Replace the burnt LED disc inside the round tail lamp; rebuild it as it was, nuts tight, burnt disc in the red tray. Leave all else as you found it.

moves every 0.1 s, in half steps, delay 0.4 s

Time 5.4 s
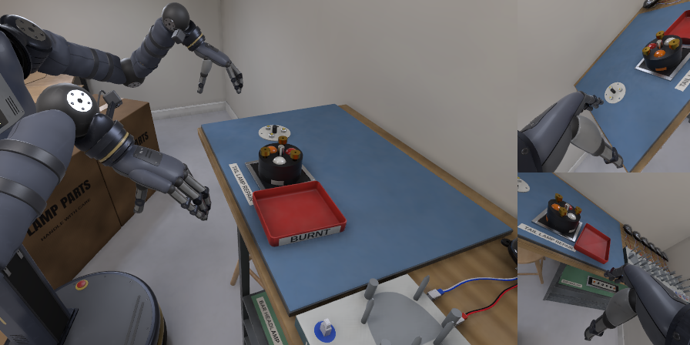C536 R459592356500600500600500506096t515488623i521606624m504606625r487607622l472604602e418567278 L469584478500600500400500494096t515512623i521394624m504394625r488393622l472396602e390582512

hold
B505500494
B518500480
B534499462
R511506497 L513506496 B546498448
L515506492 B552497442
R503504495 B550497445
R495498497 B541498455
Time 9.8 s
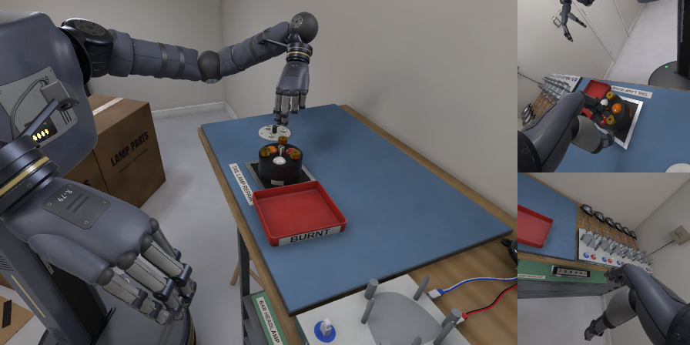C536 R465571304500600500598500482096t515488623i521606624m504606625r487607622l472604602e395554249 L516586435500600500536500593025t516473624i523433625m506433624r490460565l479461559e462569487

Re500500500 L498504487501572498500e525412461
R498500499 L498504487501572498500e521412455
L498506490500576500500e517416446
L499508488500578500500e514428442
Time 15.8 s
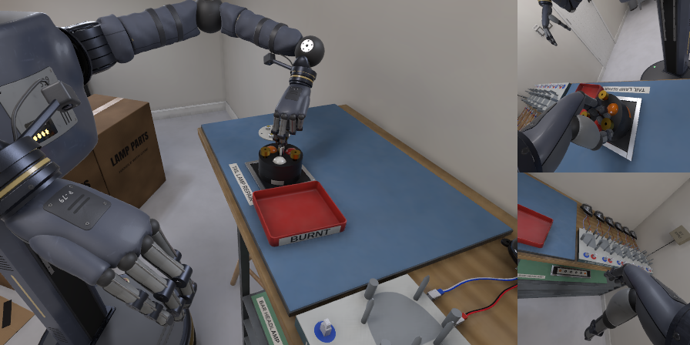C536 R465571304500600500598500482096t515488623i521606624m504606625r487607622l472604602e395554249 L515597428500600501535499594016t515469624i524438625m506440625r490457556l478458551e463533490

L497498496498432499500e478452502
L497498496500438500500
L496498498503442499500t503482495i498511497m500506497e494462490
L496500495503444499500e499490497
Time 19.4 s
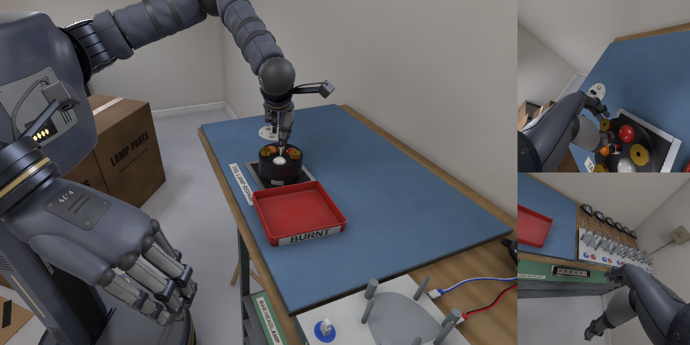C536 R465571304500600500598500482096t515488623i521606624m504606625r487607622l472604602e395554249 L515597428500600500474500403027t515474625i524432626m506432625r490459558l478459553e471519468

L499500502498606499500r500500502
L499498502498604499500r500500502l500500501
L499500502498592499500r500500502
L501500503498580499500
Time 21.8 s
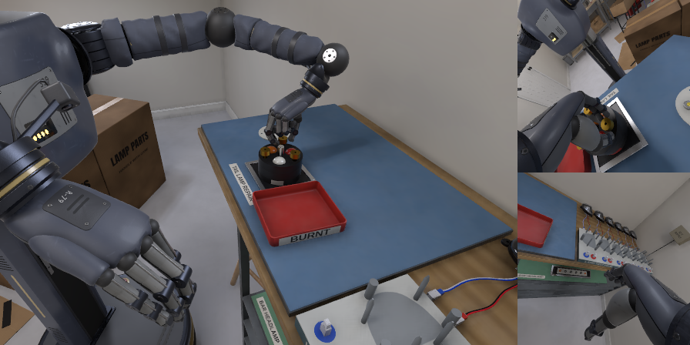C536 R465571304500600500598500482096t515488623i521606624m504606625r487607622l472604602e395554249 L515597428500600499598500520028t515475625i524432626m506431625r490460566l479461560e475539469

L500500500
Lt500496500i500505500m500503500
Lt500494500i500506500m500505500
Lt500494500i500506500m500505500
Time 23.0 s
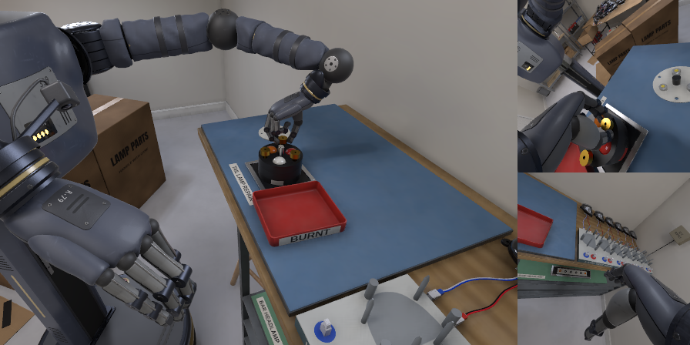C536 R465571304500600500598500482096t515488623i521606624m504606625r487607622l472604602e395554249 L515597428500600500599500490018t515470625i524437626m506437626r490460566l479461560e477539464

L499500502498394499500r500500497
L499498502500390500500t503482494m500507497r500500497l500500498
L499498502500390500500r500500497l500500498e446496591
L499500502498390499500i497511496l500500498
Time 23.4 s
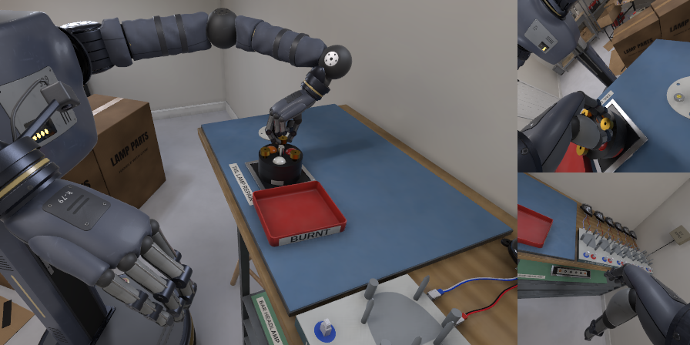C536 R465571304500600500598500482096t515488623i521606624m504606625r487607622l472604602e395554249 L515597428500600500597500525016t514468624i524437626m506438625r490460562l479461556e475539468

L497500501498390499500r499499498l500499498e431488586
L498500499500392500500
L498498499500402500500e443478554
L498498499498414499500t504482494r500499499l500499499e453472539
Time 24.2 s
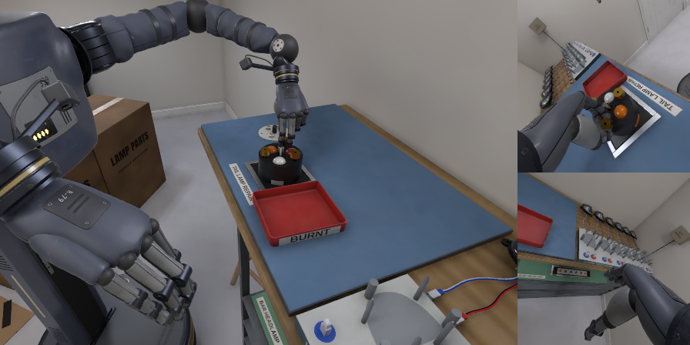C536 R465571304500600500598500482096t515488623i521606624m504606625r487607622l472604602e395554249 L515597429500600501476499597016t514468624i524437626m506438625r490459557l479459552e454536501

L499500497500430500500e501514503
L499500497500426500500e511528497
L501500498500422500500e523532487
L501500498502412501500
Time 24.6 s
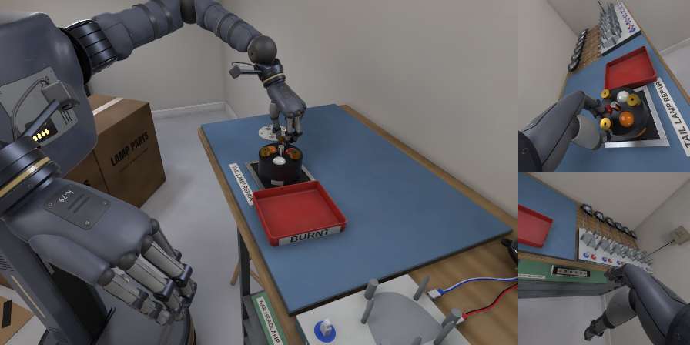C536 R465571304500600500598500482096t515488623i521606624m504606625r487607622l472604602e395554249 L515597429500600500430499572016t514469624i524438626m506438625r490458556l478459551e448531504

L501500498502400501500
L502500496502394501500
L502500496502390501500e569486419
Re498498499 L503500499502388501500e567482411
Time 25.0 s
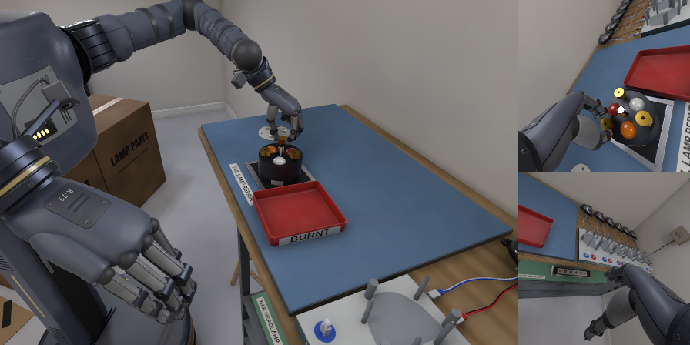C536 R465571304500600500598500482096t515488623i521606624m504606625r487607622l472604602e395554249 L515597429500600499403500524016t514469624i524437626m506438625r490457556l478459551e449535504

L503500499504388502500e561486408
L504500497504388502500e552492412
L502500496501388503500e542470407
L501500498501388503500e531458410
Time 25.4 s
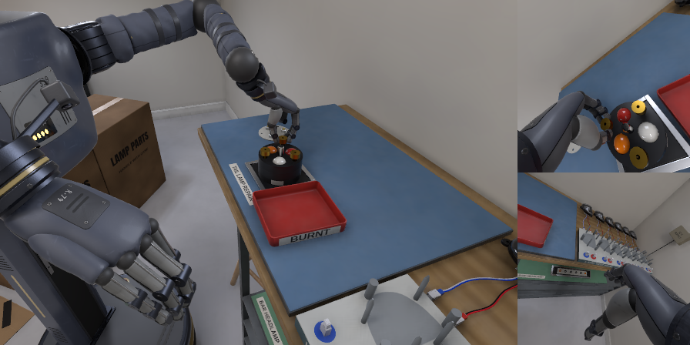C536 R465571304500600500598500482096t515488623i521606624m504606625r487607622l472604602e395554249 L515597428500600499414499449016t514469624i524438626m506439625r490457556l478459551e461534492

L501500498503390504500e522464419
L503500499501408503500e516480439
L503498499501432503500
L502498501500462500500
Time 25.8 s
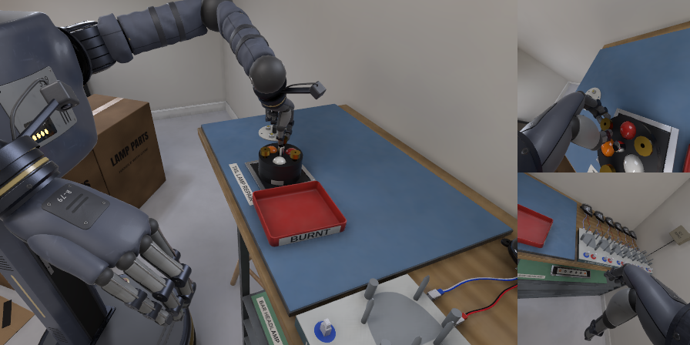C536 R465571304500600500598500482096t515488623i521606624m504606625r487607622l472604602e395553249 L515597428500600499478499402016t514469624i524438626m506438625r490457556l478459551e472530474

L500500500499484502500
L500500500499496502500
hold
Lt505484496i499510498m500506498
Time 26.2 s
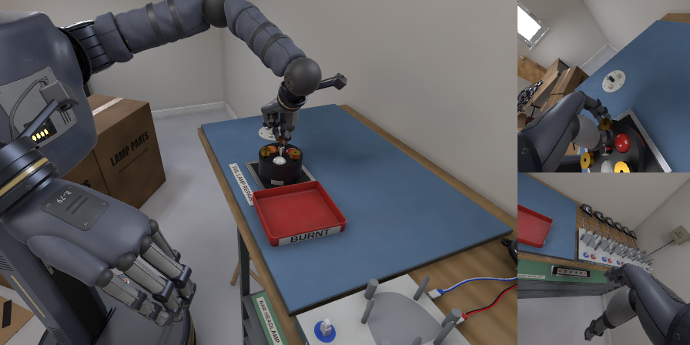C536 R465571304500600500598500482096t515488623i521606624m504606625r487607622l472604602e395553249 L515597428500600500537500407016t514469624i524437626m506438625r490457556l478459551e475525461

Lt502493498i499504499m500502499
L502500501501502503500t500501500i500499500m500499500
L503500499501514503500t500502500i500498500m500498500
L501500498499530502500t500502500i500497500m500497500e495488504
L498500499499562502500t501503500i500496500m500496500
L497500501500592500500t500503500
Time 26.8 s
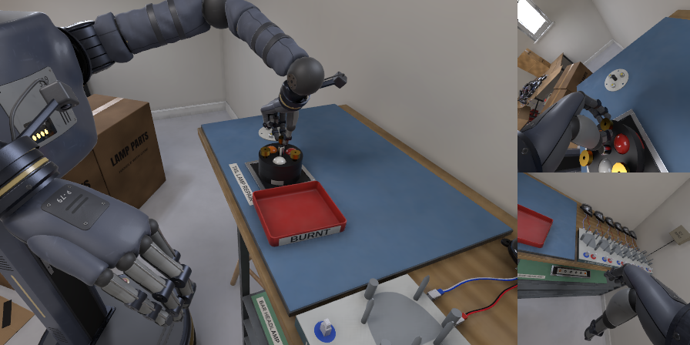C536 R465571304500600500598500482096t515488623i521606624m504606625r487607622l472604602e395553249 L515597428501600500540499408017t514469624i524437626m506438625r490457556l478459551e475526461

L497500501500606500500m500498500e474474550
L497498501500610500500t501501500i500499499r500502504l500500503
L497498501500610500500l500501503e462484573
L498500499500610500500r500502507l501502506e457508586
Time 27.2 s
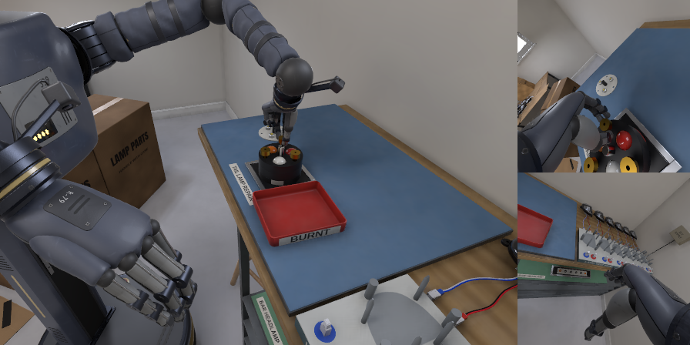C536 R465571304500600500598500482096t515488623i521606624m504606625r487607622l472604602e395553249 L515597428500600500507500400024t514473624i524433626m506434625r490457556l478459551e474523463

L500500500500610500500l500501503
L499502502500610500500r500500504l500500503
L501500503498608499500r500500502l500500502
L499500502498604499500r500500502
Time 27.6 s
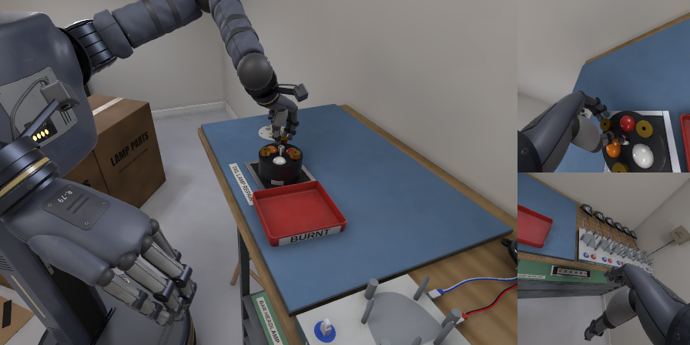C536 R465571304500600500598500482096t515488623i521606624m504606625r487607622l472604602e395553249 L515597428500600500432500427027t514474624i524432625m506432625r490459559l478459554e468519476

L501498503498594499500r500500502l500500501e450518553
L501500503498580499500l500500501
L502500501500572500500
L502500501500570500500
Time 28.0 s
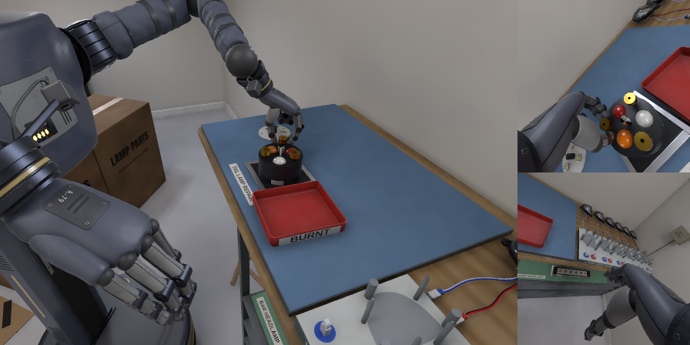C536 R465571304500600500598500482096t515488623i521606624m504606625r487607622l472604602e395553249 L515597428499600500400499499027t515474624i524432625m506432625r490460564l478460558e456525495

L504500502500568500500l501501501
L503500504500568500500
L501500503500570500500
L500500500498574499500
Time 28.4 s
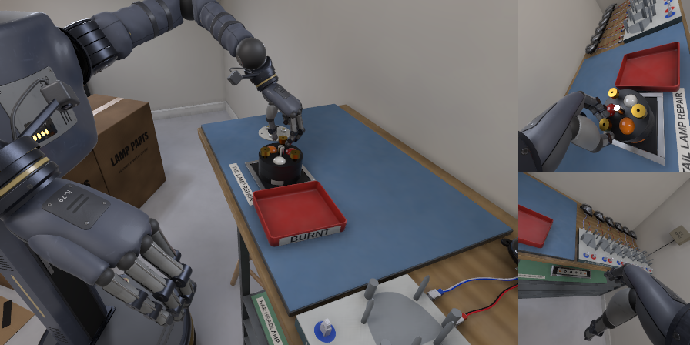C536 R465571304500600500598500482096t515488623i521606624m504606625r487607622l472604602e395553249 L515597428500600501417499555027t515474624i524432625m506432625r490460566l478460559e448528503

L501500498498578499500
L501500498500586500500
L500500500500600500500e557514446
L501500498500608500500
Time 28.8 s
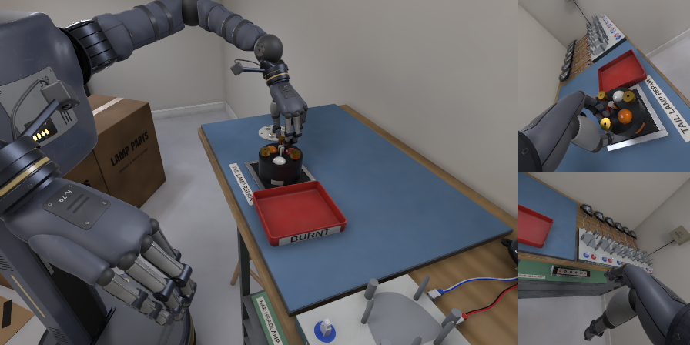C536 R465571304500600500598500482096t515488623i521606624m504606625r487607622l472604602e395553249 L515597429500600501454499589027t515474624i524432625m506432625r490460566l479461560e449532504

L501500498500612500500
L498502499500614500500m501498501e566504408
L498504499501612498500
L499500497503612499500m501498501
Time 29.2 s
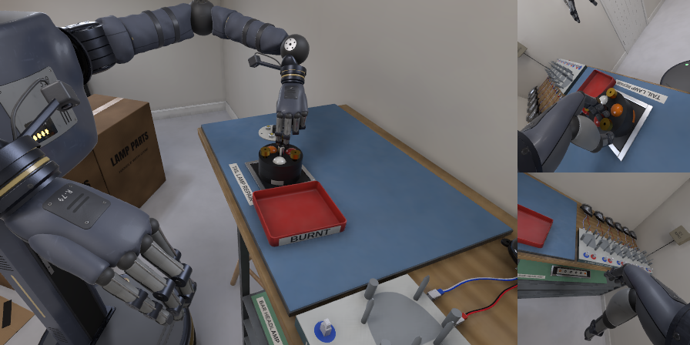C536 R465571304500600500598500482096t515488623i521606624m504606625r487607622l472604602e395553249 L515597429500600500520500598027t515474624i524432625m506433625r490460566l479461560e458537497

L500502500503612499500e538496414
L502500501503602499500
L502500501503580499500
L500500500503554499500
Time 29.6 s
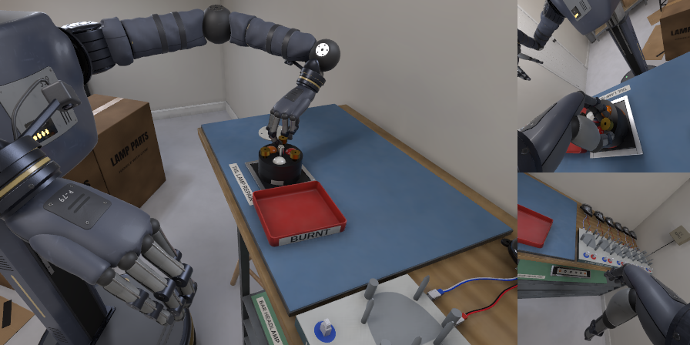C536 R465571304500600500598500482096t515488623i521606624m504606625r487607622l472604602e395553249 L515597428500600499585500552027t515474624i524432625m506432626r490460566l479461560e471539479

L499500502503526499500
hold
L501500503501500498500
hold
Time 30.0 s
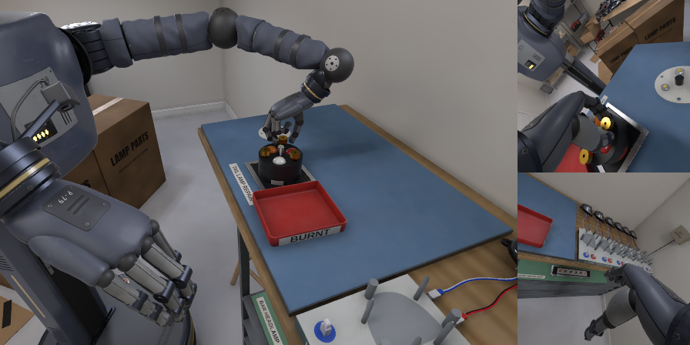C536 R465571304500600500598500482096t515488623i521606624m504606625r487607622l472604602e395553249 L515597428499600499599501488027t515474624i524432625m507432626r490460566l479461560e477538465

hold
Lt500495500i500504500m499506499
L500500500500498500500
Lt500495500i500504500m500506500
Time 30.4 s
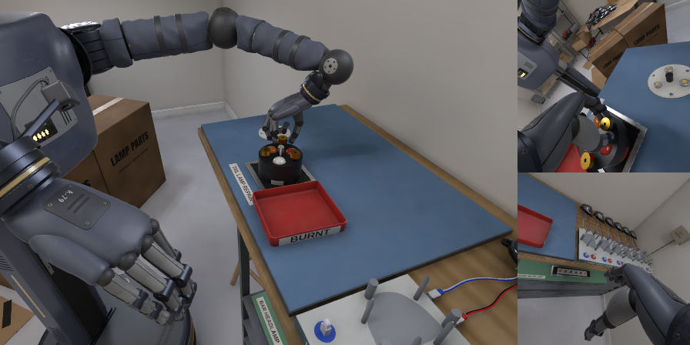C536 R465571304500600500598500482096t515488623i521606624m504606625r487607622l472604602e395553249 L515597428500600500598500481027t515474624i524432625m507432626r490460566l479461560e477538463

L500500500500496500500t500501500i500504500m500499500
Lt500501500i500505500m500499500
L500500500500496500500t500498499i499500500m500502499
L500500500500484500500t501491498i499502499m500506499r500500499l500500499
L500500500500464500500t501489497i499504498m500507498r500500497l500500497e494498515
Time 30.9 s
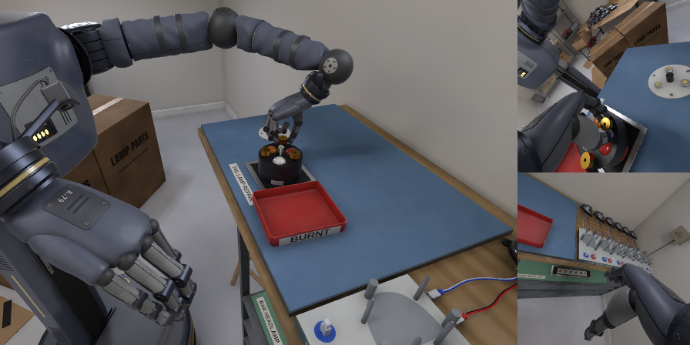C536 R465571304500600500598500482096t515488623i521606624m504606625r487607622l472604602e395553249 L515597428500600500598500482020t515470625i524435625m506436626r490460566l479461560e477538463

L500500500500434500500t501491498m500505498l501500497
L500500500500406500500t501490498m500506498r500500497
L499500502498392499500t501488497i499505499m499507498r500500497l501499497e468504578
L499498502498390499500
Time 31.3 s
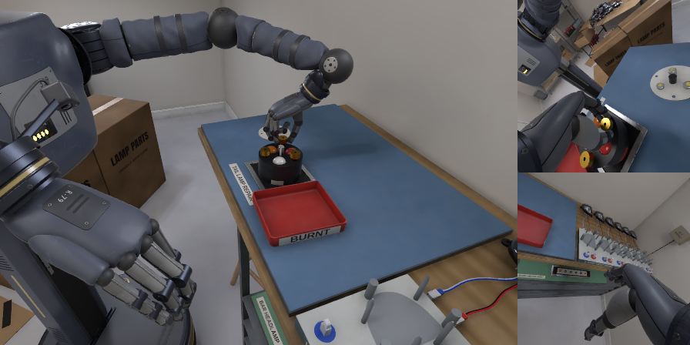C536 R465571304500600500598500482096t515488623i521606624m504606625r487607622l472604602e395553249 L515597428500600500599500488019t515470624i524436625m506436626r490460566l479461560e477538464

L500498500500390500500t501488496m499507497r500500497l500500498e449496589
L500500500500388500500t502486496i499506498m500508497r500500497l500500498
L500500500500388500500t502489497i499505498m500507497l500500498e433490585
L500500500500390500500t502487496i499506498r499499497l500499498
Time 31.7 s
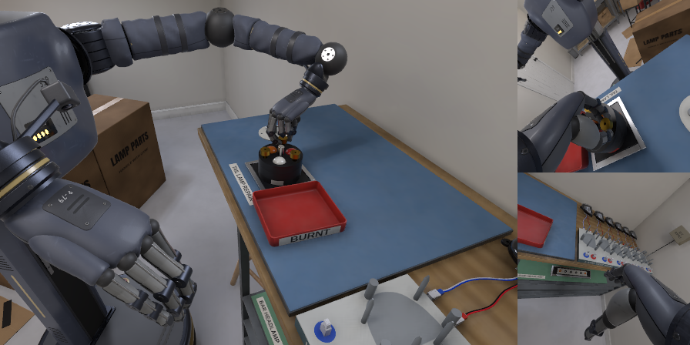C536 R465571304500600500598500482096t515488623i521606624m504606625r487607622l472604602e395553249 L515597428501600500588499548017t515469624i524437625m506436626r490460562l480461556e472539475

L500498500498402499500t502485495m500508496e441480557
L500498500498412499500t501487496m500507497l500499499e453468539
L501500498500420500500t501489497i499505499r500499499l500499499
L501500498500426500500t501487496
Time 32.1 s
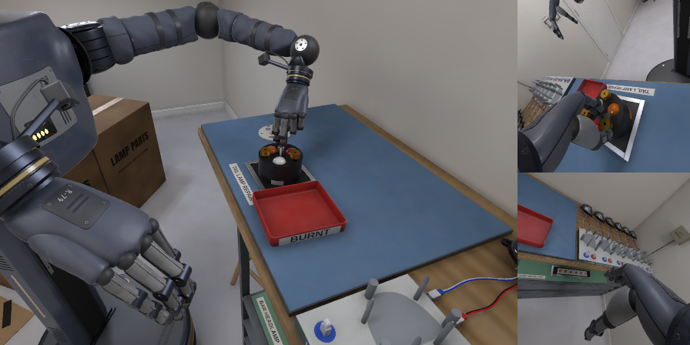C536 R465571304500600500598500482096t515488623i521606624m504606625r487607622l472604602e395553249 L515597429500600501524499597017t514469624i524437625m506437626r491460559l479460553e460538494

L501500498500432500500t501488497r500498499l500499499
L500500500500434500500e492486503
L498500499500432500500i499504499e495504504
L500500500500430500500t502488497e507524499
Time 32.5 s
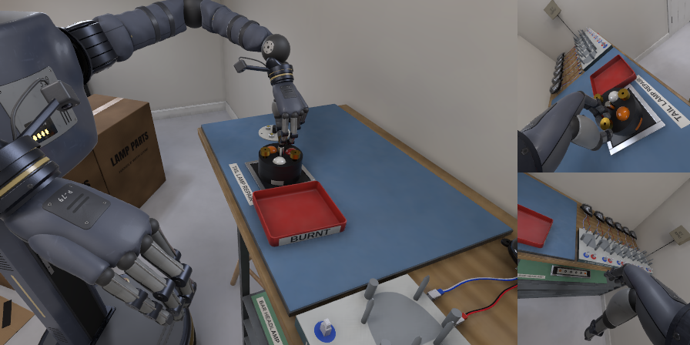C536 R465571304500600500598500482096t515488623i521606624m504606625r487607622l472604602e395553249 L515597429500600501459499591017t514469624i524437625m506437625r490459557l479459551e450532503

L501500498500428500500t503486496i499505498m500508497e517532493
L500500500500416500500t504484495i499506498m499509496
L501500498500402500500t504483495
L503500499500392500500m500510496
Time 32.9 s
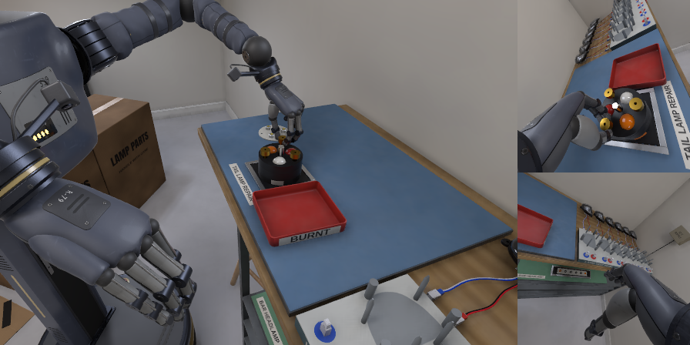C536 R465571304500600500598500482096t515488623i521606624m504606625r487607622l472604602e395553249 L515597428500600501420499560017t513469624i524438625m506437625r490457556l478458551e447530504

L503500499500390500500m500509497
L503500499502388501500e569486412
L503500499502388501500
L503500499501388503500e554496413
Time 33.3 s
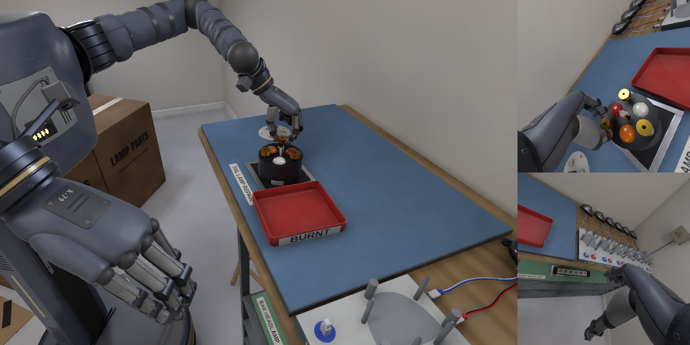C536 R465571304500600500598500482096t515488623i521606624m504606625r487607622l472604602e395553249 L515597428500600500400500503016t514469624i524438625m506437625r490457556l478458551e453533500

L501500498501388503500e544480410
L500500500501388503500e534462409
L500500500501388503500e525466418
L500500500501404503500e517478437
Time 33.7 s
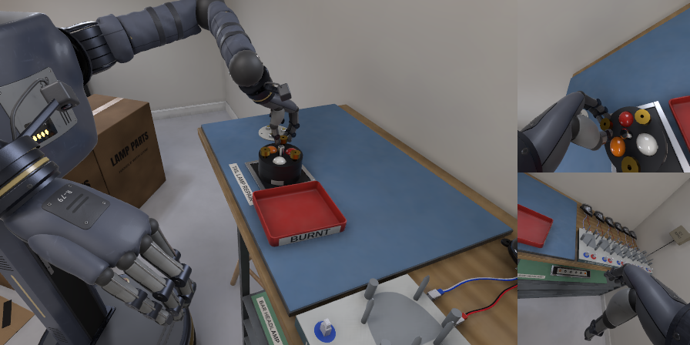C536 R465571304500600500598500482096t515488623i521606624m504606625r487607622l472604602e395554249 L515597428501600499429500430016t514469624i524438625m506437625r490457556l478458551e467532484

L500500500501428503500e510484455
L500500500500458500500t503485495
Lt502489497i499504499m500507497
L500500500
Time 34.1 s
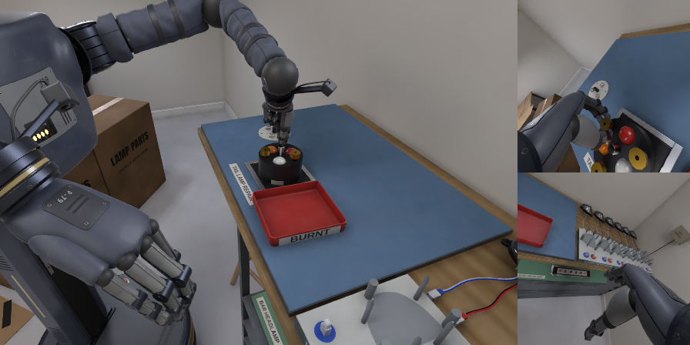C536 R465571304500600500598500482096t515488623i521606624m504606625r487607622l472604602e395553249 L515597428501600499503499400016t514469624i524438625m506437625r490457556l478458551e474526466

hold
Lt502490497m500506498
Lt501495499i499502500m500503499
L500500500499502502500t500501500i500499500m500499500
